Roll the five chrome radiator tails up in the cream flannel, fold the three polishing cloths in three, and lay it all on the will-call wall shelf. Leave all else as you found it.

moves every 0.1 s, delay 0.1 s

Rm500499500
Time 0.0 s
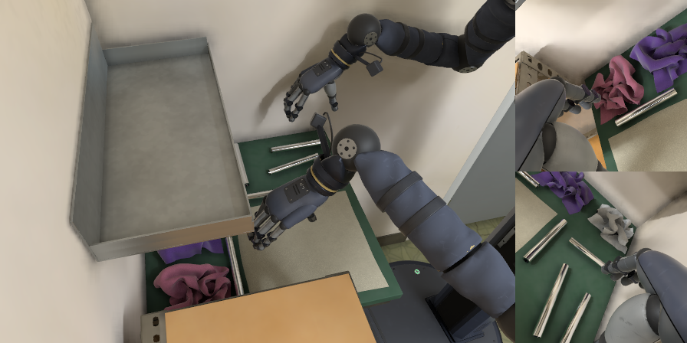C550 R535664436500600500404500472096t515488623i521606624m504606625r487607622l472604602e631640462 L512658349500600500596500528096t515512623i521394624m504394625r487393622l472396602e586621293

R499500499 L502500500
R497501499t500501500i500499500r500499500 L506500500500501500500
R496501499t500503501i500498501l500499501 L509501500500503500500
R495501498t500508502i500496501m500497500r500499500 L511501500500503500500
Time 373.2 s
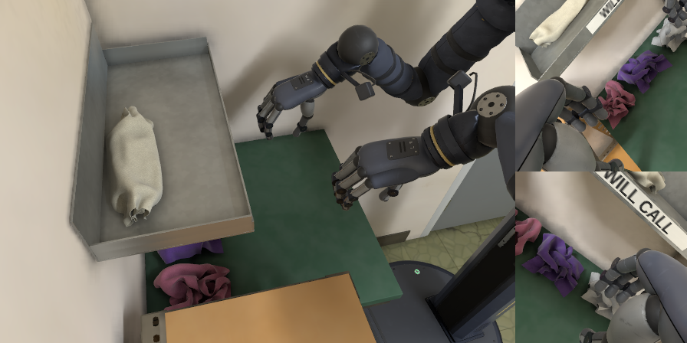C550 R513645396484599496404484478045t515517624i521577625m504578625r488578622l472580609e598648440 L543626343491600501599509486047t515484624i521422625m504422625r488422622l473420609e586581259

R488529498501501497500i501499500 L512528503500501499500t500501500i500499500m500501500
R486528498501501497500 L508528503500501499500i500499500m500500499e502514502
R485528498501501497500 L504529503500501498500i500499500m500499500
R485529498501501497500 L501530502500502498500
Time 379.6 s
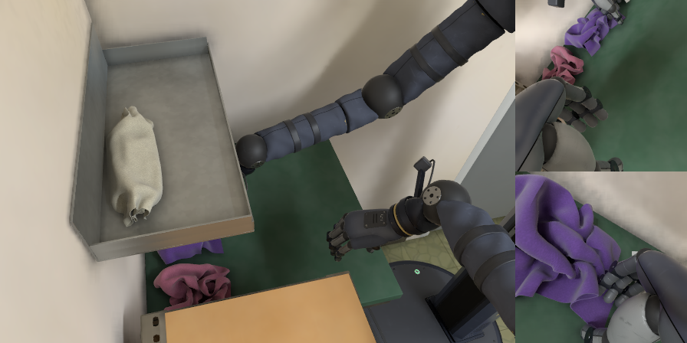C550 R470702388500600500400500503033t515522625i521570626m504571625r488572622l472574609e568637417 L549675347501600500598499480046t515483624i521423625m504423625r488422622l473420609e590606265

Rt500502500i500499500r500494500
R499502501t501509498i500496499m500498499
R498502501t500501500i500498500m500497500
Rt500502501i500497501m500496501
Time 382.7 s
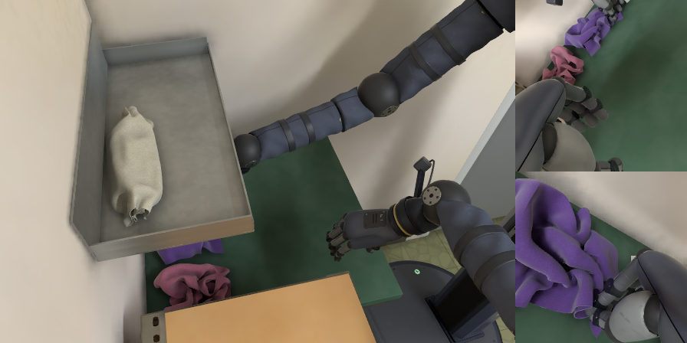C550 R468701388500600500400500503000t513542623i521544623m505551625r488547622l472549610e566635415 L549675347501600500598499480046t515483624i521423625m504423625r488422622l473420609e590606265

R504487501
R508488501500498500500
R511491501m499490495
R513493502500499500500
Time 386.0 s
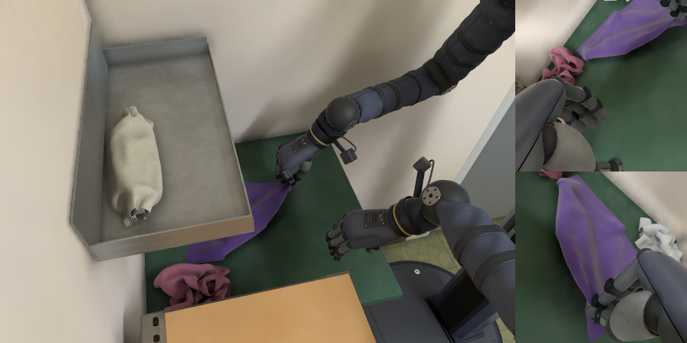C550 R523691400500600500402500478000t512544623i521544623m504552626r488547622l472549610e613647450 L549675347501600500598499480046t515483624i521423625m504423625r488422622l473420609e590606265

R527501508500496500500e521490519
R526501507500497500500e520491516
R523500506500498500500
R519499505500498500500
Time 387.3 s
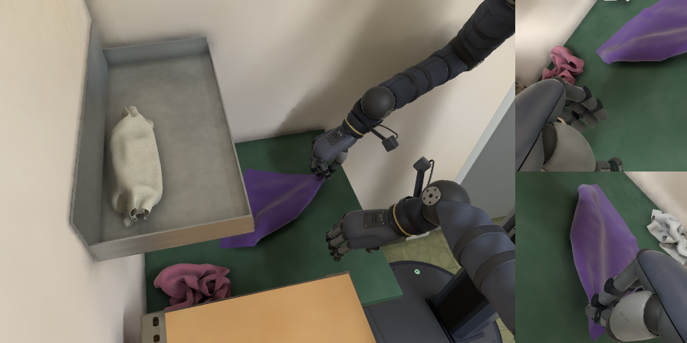C550 R543691406501600500405501470000t512544623i521544623m504552626r488547622l472549610e630639463 L549675347501600500598499480046t515483624i521423625m504423625r488422622l473420609e590606265

R501500492500501500500 L504500495
R501501488500502500500 L506500491500502500500
R501501485500502500500 L508500489500502500500t500499500i500501500
R501501482500503500500 L509500486500503501500
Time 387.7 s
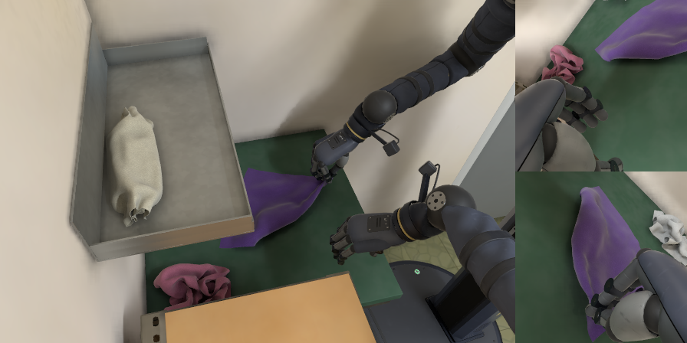C550 R543691402501600500404501472000t512544623i521544623m504552626r488547622l472549610e630641460 L551675344501600500597499477045t515483624i521424625m504423625r488423622l473421609e592606262

R502502480500503501500 L510500485500503500500r500501500l500501500
R502502477500503501500 L512500483500503500500m500501500
R502502475500504500500 L513500482500504500500t500499500r500501500e513491482
R502502474500504500500 L514500481500504500500i500501500m500501500
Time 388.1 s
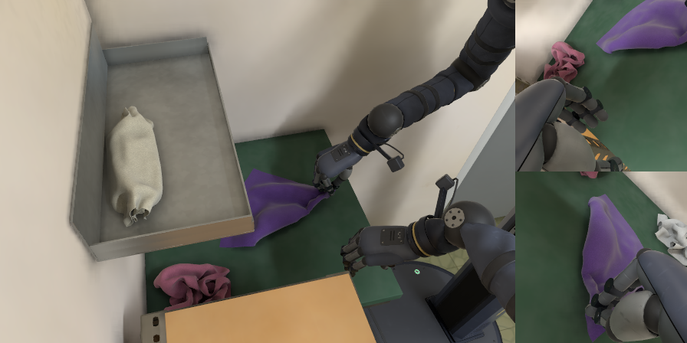C550 R544692393500600500403500476000t512544623i521544623m504552626r488547622l472549610e631646451 L555675337500600500596500473043t515482624i521424625m504424625r488424622l473422609e597604255

R502502474501504500500 L513500480500504500500r500501500l500501500
R502502474500504500500 L513501481500504500500m500501500
R502502474500504500500e496506481 L513500481500504500500t500499500r500501500l500501500
R502502474500504500500e489505488 L514500481500504500500i500501500
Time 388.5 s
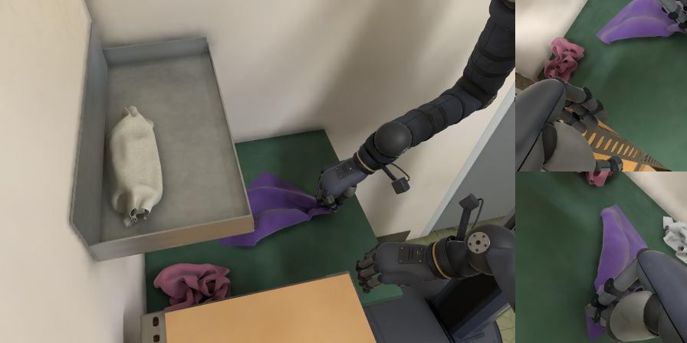C550 R545693381500600500402500482000t512544623i521544623m504552626r488547622l472549610e632650438 L561675329500600500594500467042t515482625i521425625m504425625r488425622l473422609e605601247

R502503475500504500500e488504489 L513500482500504500500r500501500l500501500
R502504475500504500500e488504488 L512501481500504500500t500495500i500503500m500501500
R502503474500505500500e487504487 L512502481500504500500t500499500i500501500m500501500r500501500l500501500
R503503474500506500500e487503486 L512503480500505500500t500495499i500503500m500502500l500501500
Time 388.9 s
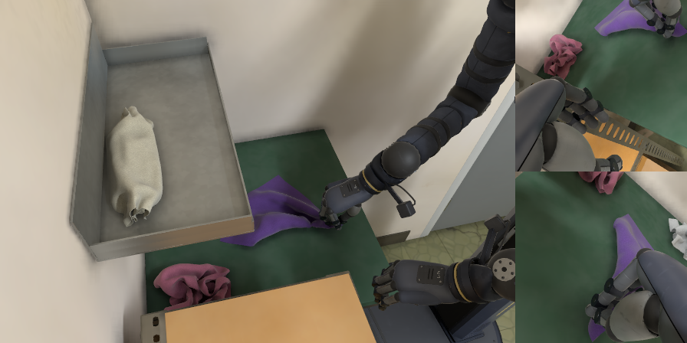C550 R546694370500600500401500489000t512544623i521544623m504552626r488547622l472549610e626652432 L567675320499600500592501461038t515479625i521427625m504426625r488425622l472423609e613597240

R503503474500506500500e487503485 L512503480500505500500t500499500i500501500m499500500r500501500l500502500
R503504475500505500500e486503485 L512502481500505500500t500501500i501500500m500501500r500501500l500501500
R502504475500505500500e485502485 L512502481500505499500t500501500i501500500r500502500l500501500
R502504477500505500500e484501486 L511502482500504499500m500501500r500501500
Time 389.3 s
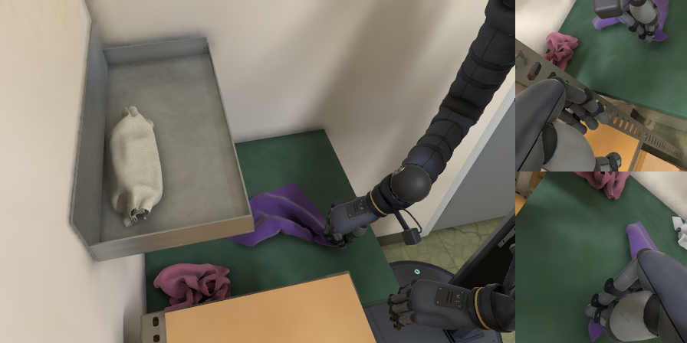C550 R547696359500600500400500498000t512545623i521544623m504552626r488547622l472549610e620654426 L572676312499600500589501454036t515478624i521428625m504427625r488427622l472425609e622593235

R502504480500504500500e484500489 L510502484500504500500i499501500r500501500l500501500
R501506484500503500500e484500493 L508502487500504500500m500501500
R501508488499502500500e485499496 L507502489500503500500
R501508492e491499497 L506501491
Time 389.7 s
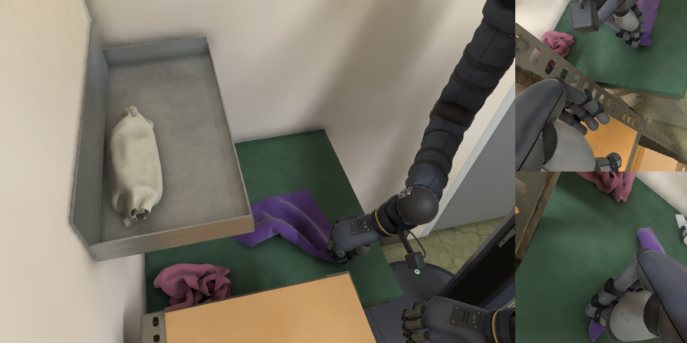C550 R548698350500600500400500504000t512545623i521544623m504552626r488547622l472549610e613654420 L576677305499600500586501449035t515478624i521429625m504428625r488428622l472426609e630588231

R500506494500501500500e497500495 L504500493500501500500
R501503497 L502500497
R501501498
hold
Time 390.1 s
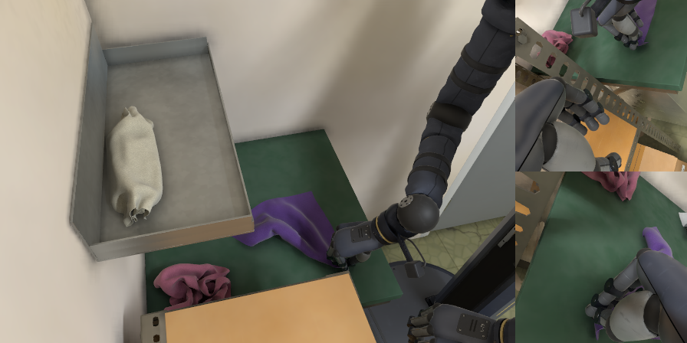C550 R548700348500600500400500505000t512545623i521544623m504552626r488547622l472549610e611654419 L578677302499600500585501447035t515478624i521429625m504428625r488428622l472426609e633587230

hold
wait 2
Rt506525487i498488494m500490495r500501500l500501500
R500500501t505514494i499497498m500495497r500504500l499505500
Rt503495500i501511501m500505499r500512500l500511500
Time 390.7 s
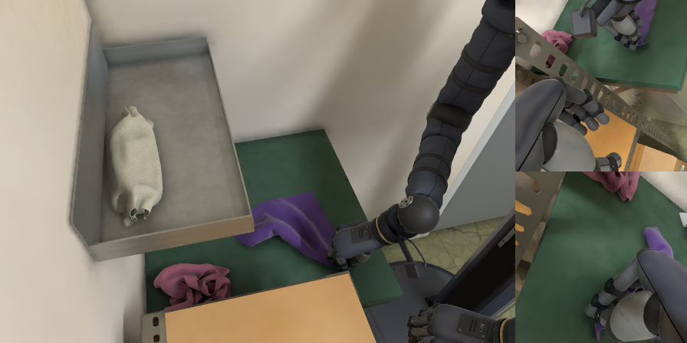C550 R548701348500600500400500505000t512545623i521544623m503552626r488547622l472549610e611654419 L578677302499600500585501447035t515478624i521429625m504428625r488428622l472426609e633587230

Rt504494502i501511502m501503500r500507500l500506500
Rt504484502i500513501m501511499r500512500l501510500
R501499500t503489502i500508501m500505500r500505500l501505500
R500495501500499499500t500489501i499510500m500509500r500509500l501510500
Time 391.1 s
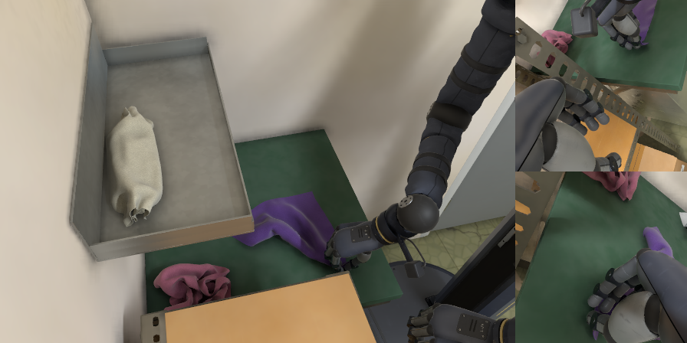C550 R548700348500600500400500505012t516533624i521558625m504561625r488560622l472561610e611654419 L578677302499600500585501447035t515478624i521429625m504428625r488428622l472426609e633587230

R500492501500498499500t499497500i500505500m500502500r500504500l500505500
R499490501499498500500t499494500i500508500m500506500r500507500l500508500e494499506
R500490501500498500500t500496500i500505500r500505500e491499508
R500494501
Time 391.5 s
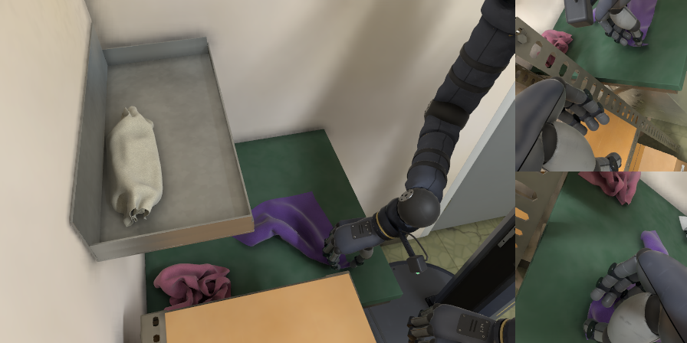C550 R548697348500600500400500502023t515527624i521566625m504566625r488566622l473569610e610653420 L578677302499600500585501447035t515478624i521429625m504428625r488428622l472426609e633587230

hold
hold
hold
R499497503500499500500 L499500503
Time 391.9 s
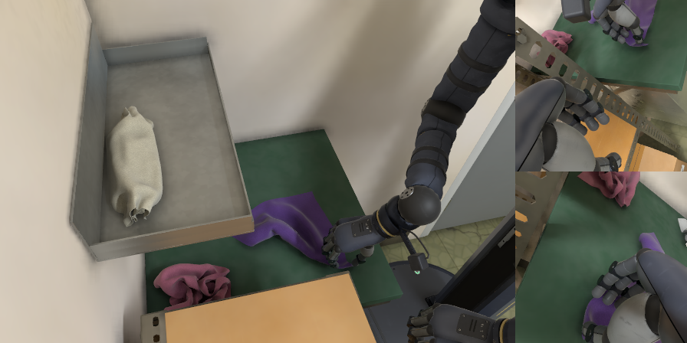C550 R548696349501600500400501502028t515525625i521568625m504568625r488569622l473571610e608653421 L578677302499600500585501447035t515478624i521429625m504428625r488428622l472426609e633587230

R498495505500498500500t500499500i500501500m500501500r500501500l500501500 L497501506500498500500
R497493508499497500500e494498512 L495501509499497500500
R497491510500496500500t500498500i500502500m500502500r500502500l500502500e490497516 L493501512499497500500
R496488512500495500500e491496517 L492501515500496500500
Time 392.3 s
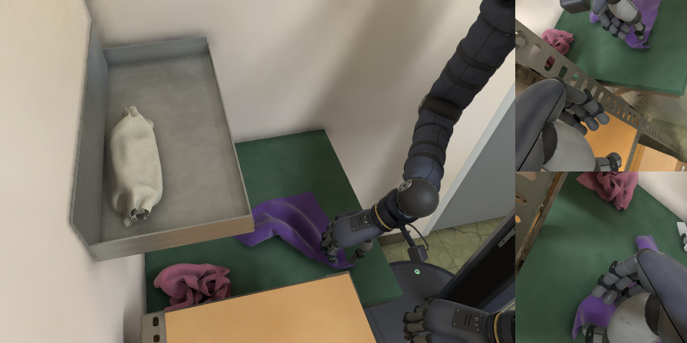C550 R547693351500600500400500498029t515525625i521569625m504569625r488570622l473572610e607653424 L576678305500600500587500450035t515478624i521429625m504428625r488428622l472426609e631589231

R495487513500495500500t500498500i500502500m500502500r500502500l500502500e493496518 L490501517500494500500
R494486515500494501500 L490502519500494499500
R494486517500494501500 L489503520500494500500
R494490520500494500500 L488504521500493500500
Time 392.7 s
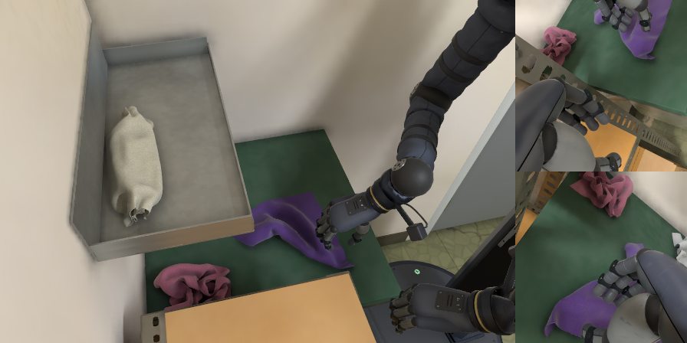C550 R545688357499600500401499489033t515523625i521571625m504571625r488572622l473574610e603651432 L572679313500600500590500457035t515478624i521429625m504428625r488428622l472426609e623594235

R493495522500494499500 L488504521500493500500e477514515
R493498524500494500500 L488504521500494500500
R493499524500494500500 L487504520499494501500
R494499524500494500500 L488504520499493500500
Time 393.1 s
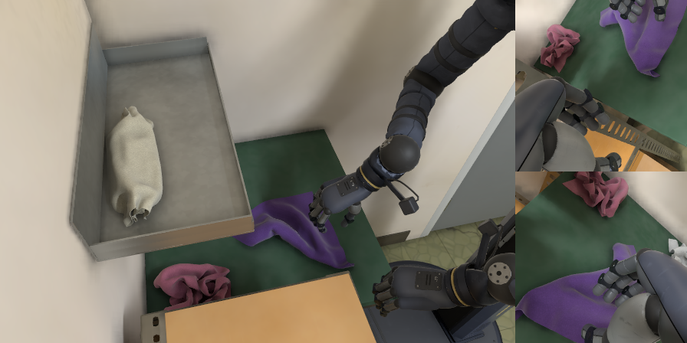C550 R541685369500600500402500479034t515523625i521571625m504571625r488572622l473574610e601647446 L566681323500600500595500468035t515478624i521429625m504428625r488428622l472426609e612602243

R494499522500495500500 L490503519500494500500
R496499513499497500500 L494502512
R499500504 L498501504500499501500
hold
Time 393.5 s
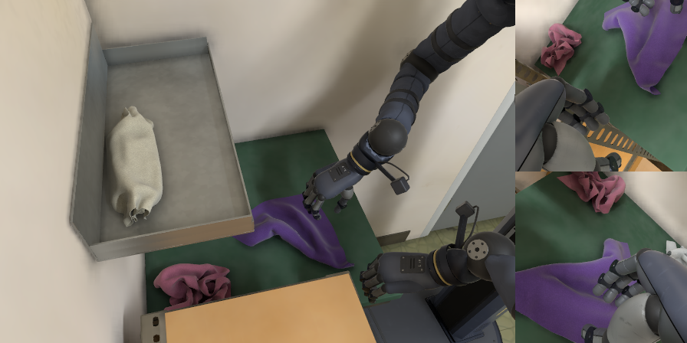C550 R540685375500600499403499474034t515523625i521571625m504571625r488572622l473574610e601644453 L563682329500600499596500473035t515478624i521429625m504428625r488428622l472426609e607606248

hold
hold
hold
L499500500
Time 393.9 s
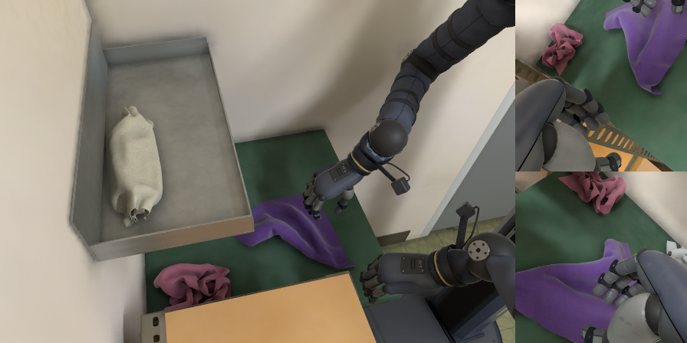C550 R540685374500600499403499474034t515523625i521571625m504571625r488572622l473574610e601644453 L563682329500600500596500474035t515478624i521429625m504428625r488428622l472426609e607607248

R500501501
hold
hold
hold
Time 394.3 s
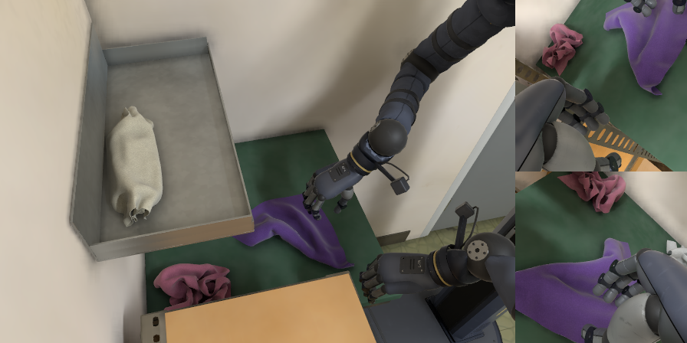C550 R540685375500600499403499474034t515523625i521571625m504571625r488572622l473574610e601644454 L562682329500600500596500474035t515478624i521429625m504428625r488428622l472426609e607607248

hold
Re504503497
Re517509488
Re527513480
Re530513476
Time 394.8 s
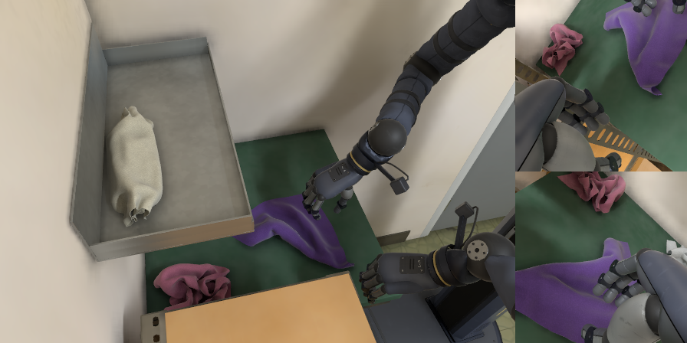C550 R540685375500600499403500474034t515523625i521571625m504571625r488572622l473574610e608647449 L562682329500600499596500474035t515478624i521429625m504428625r488428622l472426609e607607248

Re530512474
Re529511472
Re524508475
hold
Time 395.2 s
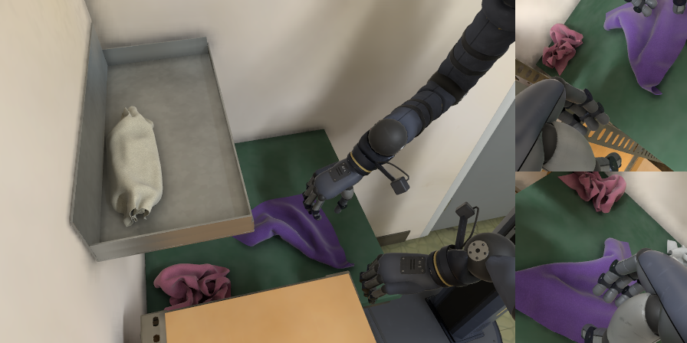C550 R540685375500600499403500474034t515523625i521571625m504571625r488572622l473574610e617651440 L563682329500600500596500474035t515478624i521429625m504428625r488428622l472426609e607607248

hold
hold
R499500503 L499501504500499500500m500501500l500501500
R498501507501499500500 L497503507500498499500
